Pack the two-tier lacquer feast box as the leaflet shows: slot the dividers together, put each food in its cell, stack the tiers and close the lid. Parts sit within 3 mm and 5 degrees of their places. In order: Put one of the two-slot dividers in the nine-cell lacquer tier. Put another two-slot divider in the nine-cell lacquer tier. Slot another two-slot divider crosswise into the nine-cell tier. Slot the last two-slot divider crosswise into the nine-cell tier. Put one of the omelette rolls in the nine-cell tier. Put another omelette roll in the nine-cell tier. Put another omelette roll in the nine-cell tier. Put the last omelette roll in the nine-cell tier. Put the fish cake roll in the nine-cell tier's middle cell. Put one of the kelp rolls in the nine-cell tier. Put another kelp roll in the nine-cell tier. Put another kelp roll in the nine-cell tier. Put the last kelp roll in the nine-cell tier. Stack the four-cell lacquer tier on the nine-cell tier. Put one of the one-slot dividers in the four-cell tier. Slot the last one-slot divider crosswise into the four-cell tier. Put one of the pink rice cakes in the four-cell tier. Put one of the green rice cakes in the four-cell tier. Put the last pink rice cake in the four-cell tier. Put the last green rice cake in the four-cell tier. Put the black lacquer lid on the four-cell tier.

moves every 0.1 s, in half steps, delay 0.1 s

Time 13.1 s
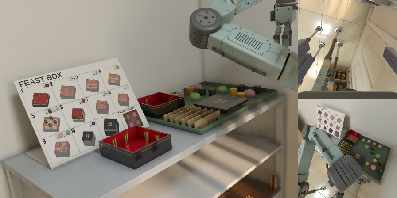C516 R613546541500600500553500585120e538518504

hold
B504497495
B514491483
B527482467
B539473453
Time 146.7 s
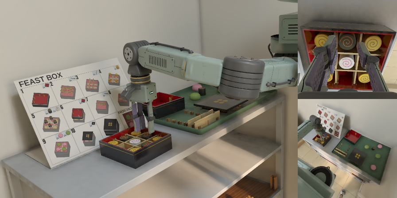C516 R486591505499600500575500434040e549542440

R541470585e473474532
R548484598e467478539
R551492604e462482545
R553496606e458484554
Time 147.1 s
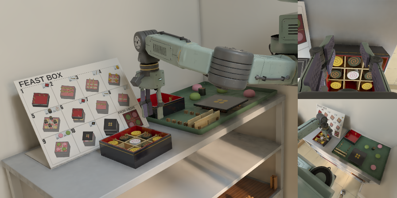C516 R495585523499600500575500433046e544537446

R553498604e457486560
R555498606e457486564
R553498606e458484570
R553500606e460482576
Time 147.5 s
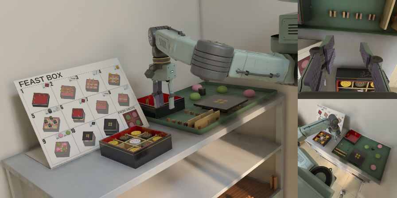C516 R506585545499600499575500433046e535534458

R553500606e461486584
R553498606e463490587
R553498606e468488593
R553500606e474486598
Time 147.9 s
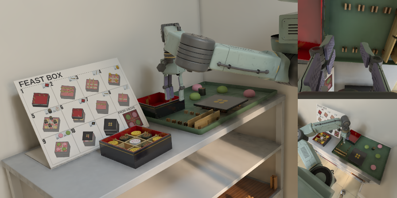C516 R517585567499600499575500433046e526530475

R553500604e480486600
R553498606502500498500e484490604
R553498604e491492605
R553500604e497496607
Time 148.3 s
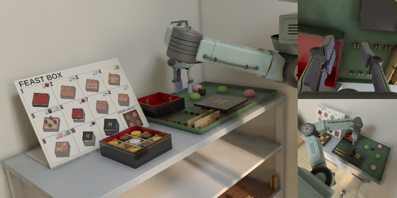C516 R528584589500600499575499434046e522527497

R553500606e503496608
R551500604e511496609
R553500606e517500609
R553502604e523504606
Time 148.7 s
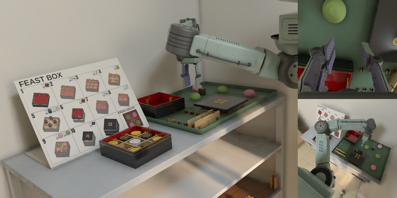C516 R539584612501600499575499434046e522526520

R551506602e529508604
R546512597e532512596
R541522583e531516582
R531530562
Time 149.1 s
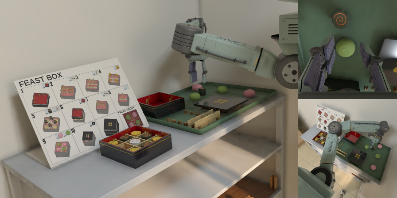C516 R549586632501600499575499433046e528528542

R515532533
R505528512
R498518500
hold
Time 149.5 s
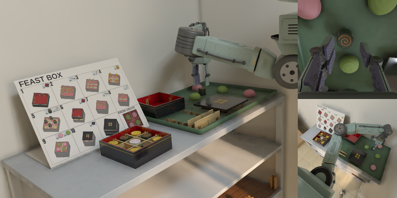C516 R553592639500600500575500433046e531532551

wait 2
R500500500
R500502502
R505510510
R507518515
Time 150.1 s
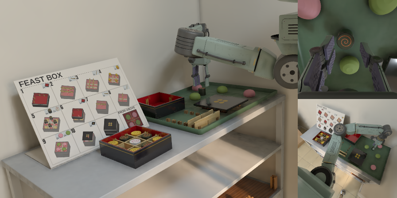C516 R552593639500600500575500433046e531532551

R505522514
R502522506
R500514502
hold
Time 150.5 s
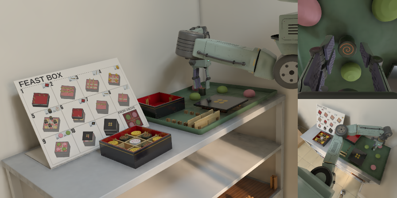C516 R553597641500600500575500433046e531535553

hold
R500500500500500500487
hold
hold
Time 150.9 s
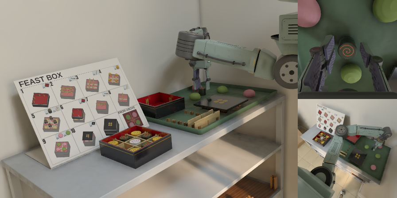C516 R553597641500600500575500433045e531535553

hold
R500500500500500500496
hold
hold
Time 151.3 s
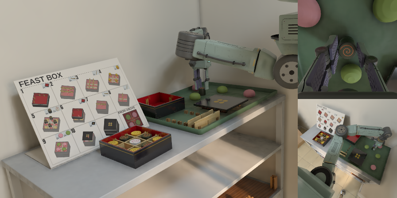C516 R553597641500600500575500433033e531535553

hold
hold
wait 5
R500484500
R500472500e506478500
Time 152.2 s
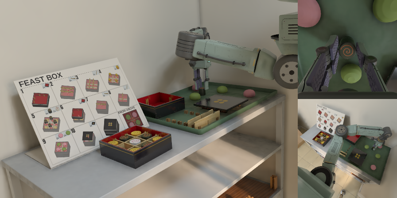C516 R553597641500600500575500433032e531535553

R500476500e504484500
Re502494500
R500500500
hold
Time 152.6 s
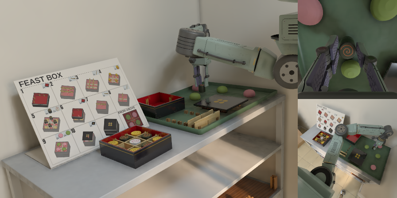C516 R553594641500600500575500434032e532533553

R500494500
R498478496
R495458488
R483442469
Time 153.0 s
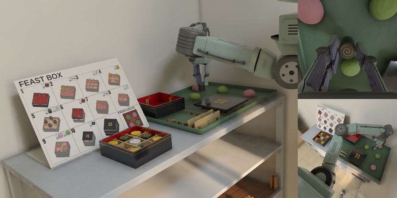C516 R553591641500600500575500433032e532532553

R472438448500502500500e484464449
R458448425e476466426
R450464410e471476410
R446480404498502500500e470488402
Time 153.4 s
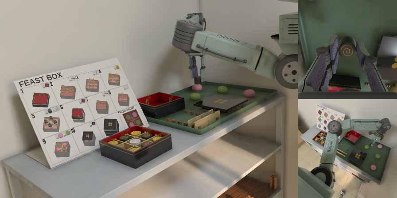C516 R546579629500600501574500433032e529525542

R443488398e474490398
R445496398498502500500e477498396
R446500400e483504397
R444500400498502500500e489506397
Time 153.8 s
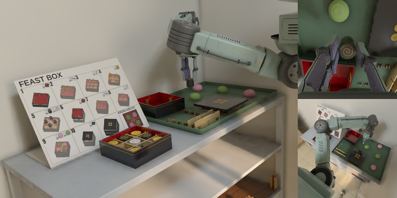C516 R535577608499600501573501432032e523524521

R446500400e496508400
R446500400498502498500e500510400
R443502398500502498500e506512399
R443500398500502500500e512512403
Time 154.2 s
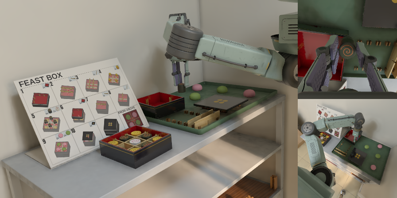C516 R524577587500600500572500431032e522525499

R446500402498502500500e517514410
R444500400498502500500e521514414
R444500400498502500500e525514418
R446500400e528516421
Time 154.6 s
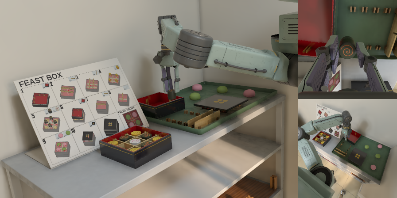C516 R512577565500600500571501430032e526528479

R446500402500502500500e530516427
R444500400e532516431
R443500398498502500500e533516437
R443500398498502500500e533518441
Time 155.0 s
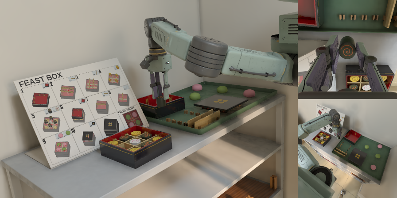C516 R500577544500600501570501429032e532532463

R446500402e532514449
R446500400500502500500e532512453
R446500402e531504461
R446500400498502500500e535482467
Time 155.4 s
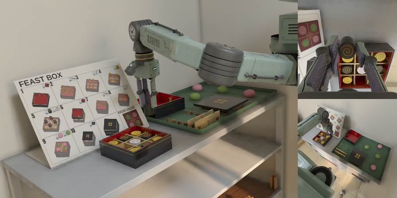C516 R489577523500600501569501428032e539535452

R446500402498502502500e532480473
R446502400498502502500e526492476
R446506404e516508481
R453512414e511512485
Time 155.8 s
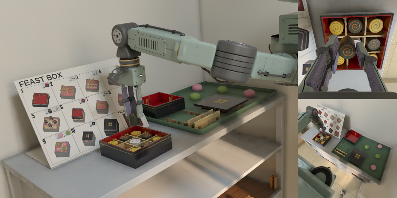C516 R478578502500600500568500427032e545533446

R458516425500502500500e507514489
R472522448
R479524466
R491516485498500502500
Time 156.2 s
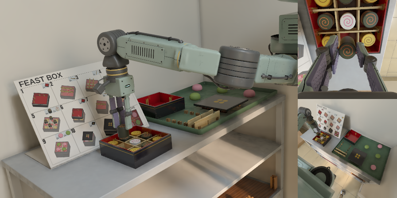C516 R470582488501600501568500426032e547536443

hold
hold
hold
R500516500
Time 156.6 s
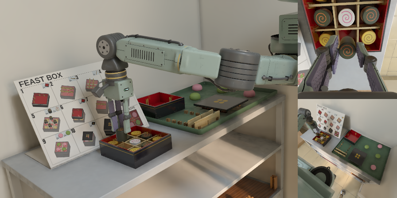C516 R469583487500600500568500426032e547538443

R500534498
R500548498
R500550500e498522496
R500542502e500518496
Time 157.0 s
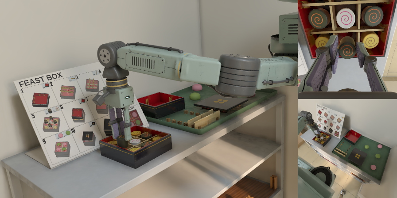C516 R469590487500600500568500426032e547541442

R500530500500500500504e500510498
R500516500
R500506500
hold
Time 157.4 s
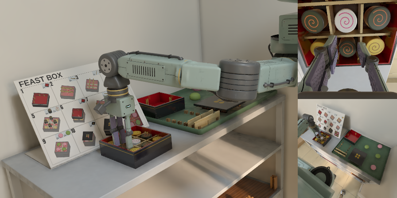C516 R469596487500600500568500426036e547544441

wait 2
R500480500
R502462504500500500488
R510452525
R520458553500502500500
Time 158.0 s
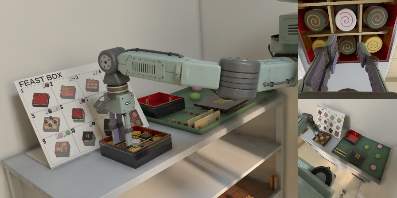C516 R469592487500600500568500426036e547542442

R530466578e486476519
R538476591498502500500e486474521
R542482599500502500500e480480526
R542488597500504498500e476484530
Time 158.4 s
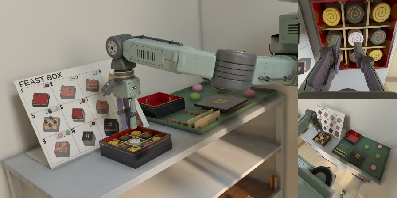C516 R475585502499600499567500426024e544537445

R542490601e473488534
R542490601e469488541
R542492601502502500500e469488543
R540492599e468490547
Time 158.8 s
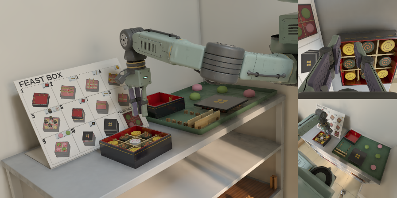C516 R484582522500600499565499424024e539534452

R540492597e468488551
R542492601500502498500e467486559
R542494601500504498500e469486561
R542496599e469490565
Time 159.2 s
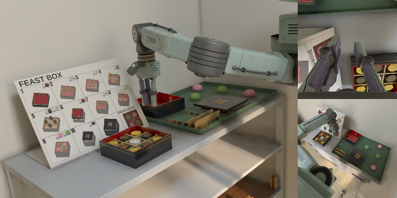C516 R492581543500600499564500424024e532531463

R540500595502502500500e473490564
R537504589
R530516574500502500500
R525526558
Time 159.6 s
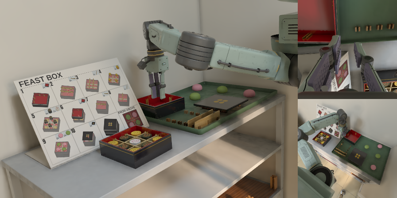C516 R501581563500600499563500422024e526529477

R513530531
R505526512
R500516500
hold
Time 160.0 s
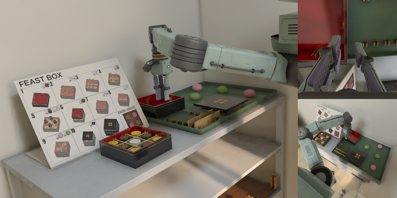C516 R504586571500600499562499422024e523532484

hold
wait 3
R500500498
hold
hold
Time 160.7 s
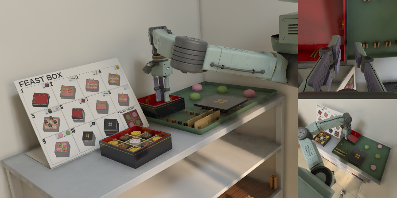C516 R504587571500600499563499422024e523532483

hold
R498514504502500500500e500500500
R497530506
R498540504
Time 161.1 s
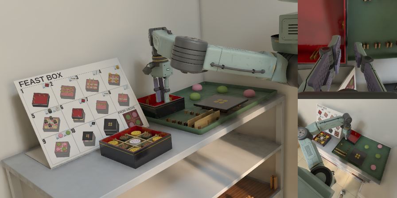C516 R504589571500600500563500422024e523532483

R500542504
R500536500
R500528500
hold
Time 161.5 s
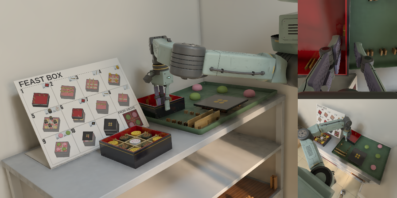C516 R504597572500600500562500422024e522537483

R500506500
hold
R500500500500500500476
hold
hold
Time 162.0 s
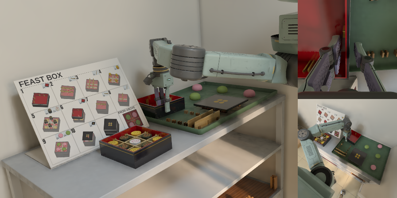C516 R504598572500600500563500422023e522538483

hold
hold
hold
hold
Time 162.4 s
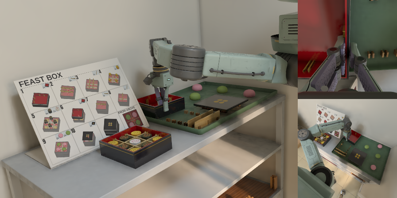C516 R504598572500600500562500422006e522538483

hold
hold
hold
R500476500e504484500
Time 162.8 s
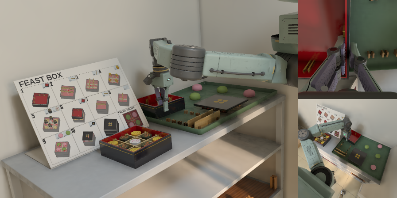C516 R504598572500600500562500422006e522538483

R504454498e508472495
R517436483e514464481
R533434465502498500500e521468460
R552444444502496500500e531472437
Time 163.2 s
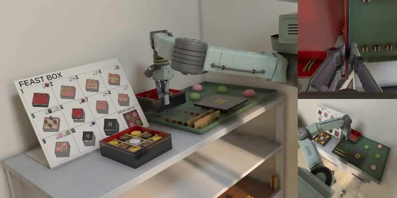C516 R506589570500600499563500422006e523533482

R564462430502496500500e538480423
R572476422e543488416
R572480420500498500500e545494418
R565482414500496498500e551500417
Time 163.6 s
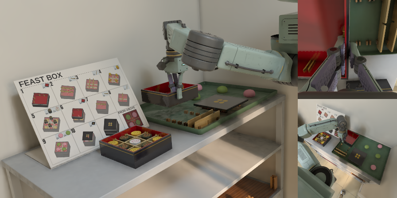C516 R519582555500600500564500423006e530528468

R557484409e561504411
R534486403502496498500e569514408
R510488399e571524412
R479490397e568530422
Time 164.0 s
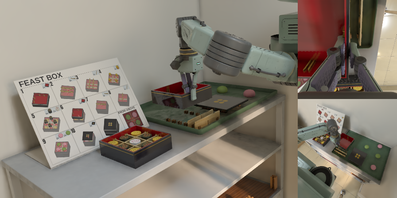C516 R529579536500600500566500425006e543529450

R454494405500496500500e557530439
R435498415e553504458
R425500424e544488472
R416498429500498502500e529494482
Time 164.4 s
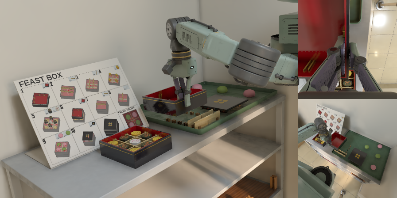C516 R519578517501600500567499426006e555533437

R412500433502496504500e511512489
R412502435502496502500e501514494
R410502435500496502500e496512498
R410502433e490512503
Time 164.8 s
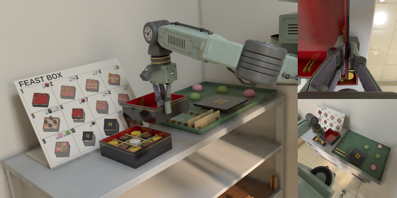C516 R502578503502600500569499427006e558534435

R413502437500498504500e488512505
R419500440e483510509
R427502448500496502500e485508509
R442502459e487504509
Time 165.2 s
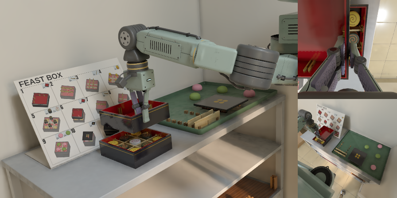C516 R484579490501600500570499428006e555536437

R457500469e491504507
R477498484e496504502
Re500500500
R498498502502500502500
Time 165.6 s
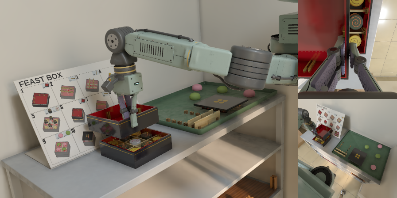C516 R477579484501600499571499430006e552536439

hold
hold
R500498500
R509502491504500504500
R522508478
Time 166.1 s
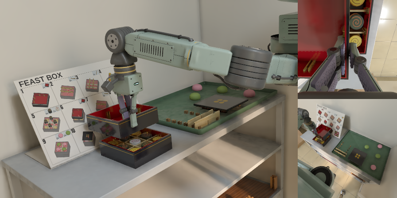C516 R477579485501600499571499430006e552536439

R535516465506500503500
R543524458e555520459
R535528465504498502500
R519526482
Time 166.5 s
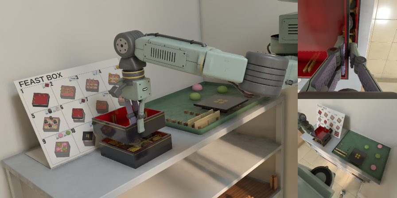C516 R483583478498600502571502429006e560540432

R506520496
hold
R500500500
hold
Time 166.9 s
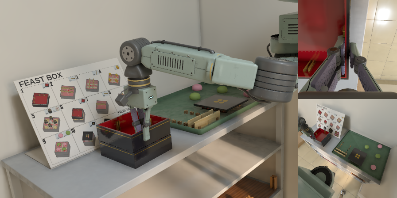C516 R486587476498600503571503430006e564542429

hold
R500500500500500500514
hold
hold
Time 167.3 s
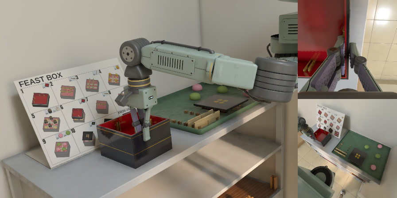C516 R486587476498600502571503430007e563542430

hold
hold
hold
R500494500
R500480500
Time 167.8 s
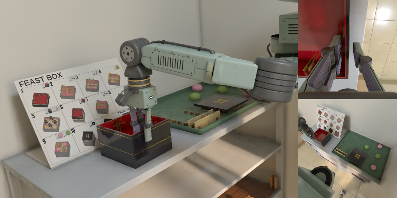C516 R486587476498600502571503430020e564542430

R500466500
R500456500e499474506
R511454517500500500497e502468506
R536458547
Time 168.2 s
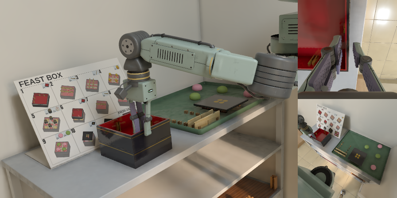C516 R486581476498600502571503430020e563539430

R556470574498502500500
R565486587e499482506
R568498593e495482508
R570504595500500498500e489484511
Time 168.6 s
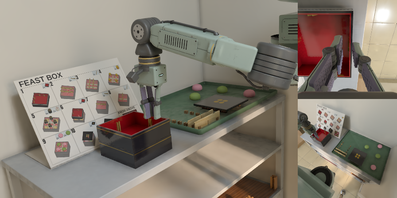C516 R496574489498600501571503429017e564535431

R572506598e479484518
R572508598500502498500e474482522
R572508594e470480527
R570510595e465478533
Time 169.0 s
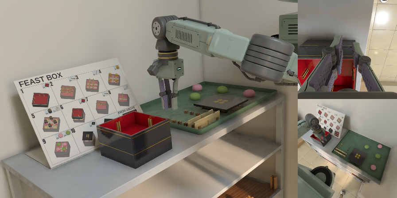C516 R510575509498600500570502429017e560531434

R570512595502502496500e457480540
R572514598e452476548
R568522593500500498500e450476554
R565534587e447486559
